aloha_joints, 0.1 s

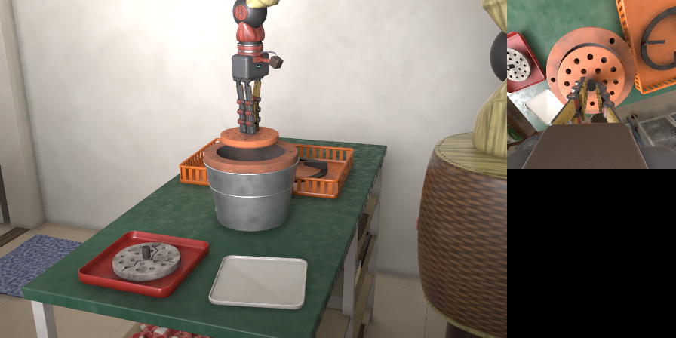R joints 1 22 27 85 0 46 7, 647 -12 254, 1 0 -100, -14 -99 0, 17. Torso joints 294. Base. Camera -42 1164 611, 47 -82 -33, -87 -50 -2
[0.022, 0.382, 0.469, 1.476, 0.001, 0.801, 0.114, 0.13, 0.294, 0.000, 0.000, 0.000]

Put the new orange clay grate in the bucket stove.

[0.017, 0.410, 0.485, 1.471, -0.011, 0.769, 0.128, 0.00, 0.294, 0.000, 0.000, 0.000]
